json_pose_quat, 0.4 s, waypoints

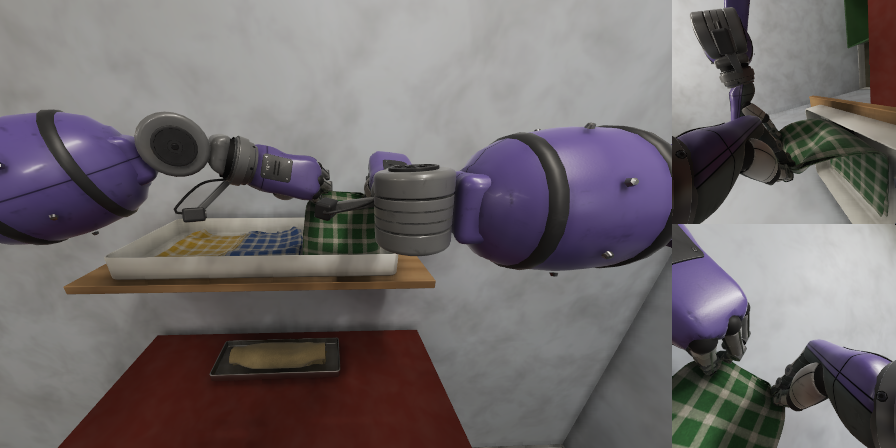R 528 -71 526, 78 -1 -62, 62 -15 77, 0, tips 17 40 125, 25 49 125, 5 48 125, -13 47 122. L 529 38 526, 87 -27 -41, 30 95 0, 0, tips 15 -42 125, 24 -52 126, 3 -50 126, -13 -47 122. Base. Head 0 20. Camera 115 0 621, 94 0 -34, 0 -100 0
{"right": {"position": [0.528, -0.071, 0.526], "rotation": [0.285, 0.684, 0.587, 0.327], "gripper": 0.000, "thumb": [0.017, 0.040, 0.125], "index": [0.025, 0.049, 0.125], "middle": [0.005, 0.048, 0.125], "ring": [-0.013, 0.047, 0.122]}, "left": {"position": [0.529, 0.038, 0.526], "rotation": [0.538, 0.127, 0.829, -0.081], "gripper": 0.000, "thumb": [0.015, -0.042, 0.125], "index": [0.024, -0.052, 0.126], "middle": [0.003, -0.050, 0.126], "ring": [-0.013, -0.047, 0.122]}, "base": [0.000, 0.000, 0.000], "head": [-0.001, 0.349]}

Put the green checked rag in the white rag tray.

{"right": {"position": [0.636, -0.070, 0.446], "rotation": [0.142, 0.742, 0.634, 0.165], "thumb": [0.017, 0.065, 0.115], "index": [0.019, 0.036, 0.120], "middle": [0.005, 0.041, 0.121]}, "left": {"position": [0.636, 0.038, 0.446], "rotation": [0.380, 0.111, 0.917, -0.047], "thumb": [0.018, -0.068, 0.114], "index": [0.019, -0.034, 0.118], "middle": [0.005, -0.041, 0.122]}, "head": [-0.001, 0.351]}
